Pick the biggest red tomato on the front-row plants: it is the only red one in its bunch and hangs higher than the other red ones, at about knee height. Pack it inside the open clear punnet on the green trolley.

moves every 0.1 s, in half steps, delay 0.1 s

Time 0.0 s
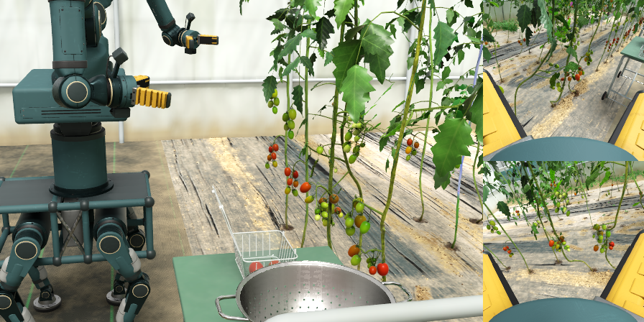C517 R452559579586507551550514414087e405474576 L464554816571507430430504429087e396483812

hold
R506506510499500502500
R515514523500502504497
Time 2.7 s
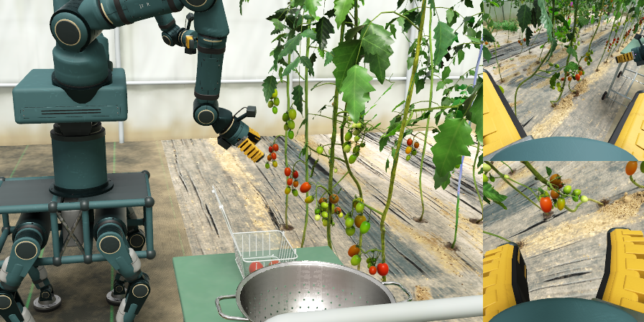C517 R511614660573562527509531405065e473503620 L464554816571507430430504429087e396483812

R525522531498504508500e510496700
R527522530498504508500e492514691
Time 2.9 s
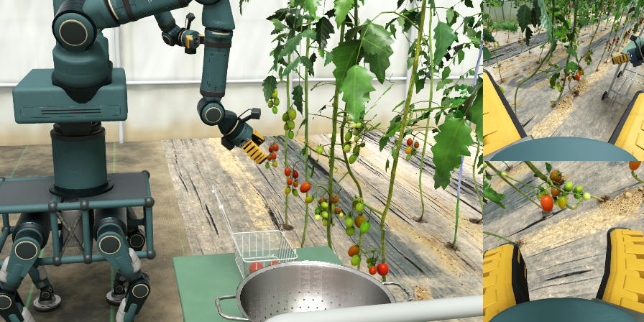C517 R514616663572564526507531405065e477500640 L464554816571507430430504429087e396483812

R529524531498506508500e480528670
R534528535500506509496e476536634
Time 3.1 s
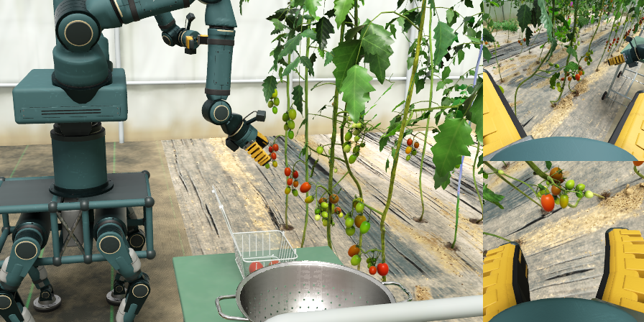C517 R517618667570567525505531405063e477501660 L464554816571507430430504429087e396483812

R543542547498506513500e480544596
R555556555498508517497e490552560
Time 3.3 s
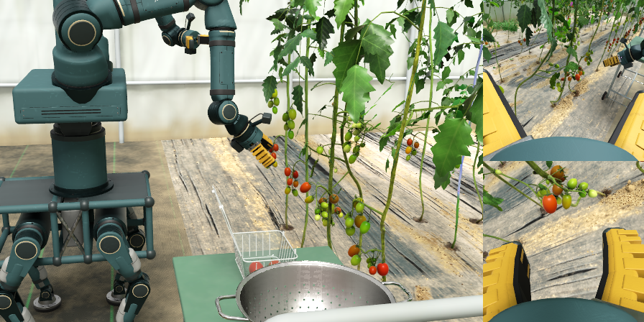C517 R521622671568569524502531405060e475505674 L464554816571507430430504429087e396483812

R559560552498508517500
R552554543499508515500
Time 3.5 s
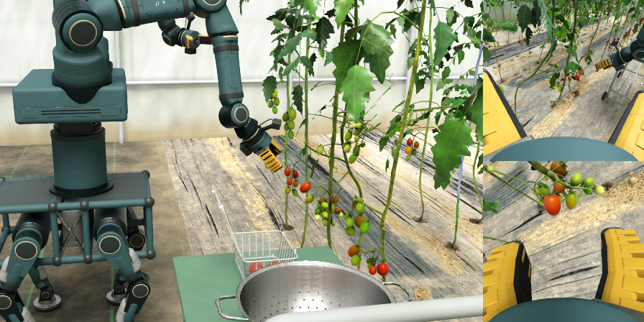C517 R527628677564573522497531405059e474510681 L464554816571507430430504429087e396483812

R538540526499506511500
R524526515499502506500
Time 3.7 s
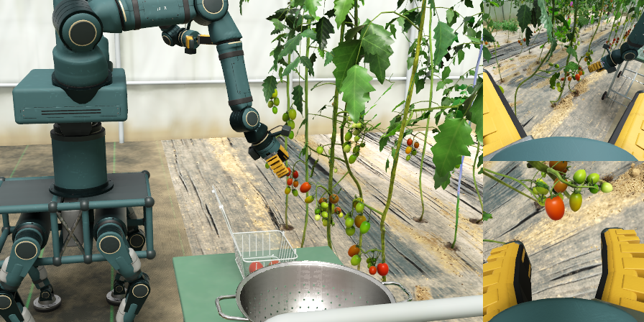C517 R533633681561576520493530405059e474516681 L464554816571507430430504429087e396483812

R511514505
R504504500500500500497
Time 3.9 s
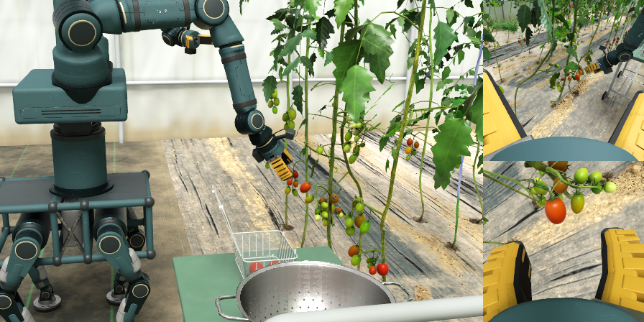C517 R535636682560578520492530405059e475519680 L464554816571507430430504429087e396483812

hold
hold
